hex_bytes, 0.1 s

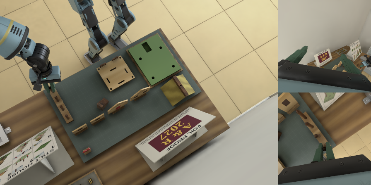R -271 1236 375, 5 95 -30, -99 1 -14, 11. L 277 788 645, -8 15 -99, -98 19 11, 110. Base. Camera 1310, 7 96 29, 100 -8 0

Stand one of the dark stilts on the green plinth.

80B72D7AC81C7FF7B0FFF800800800800800800000800800800
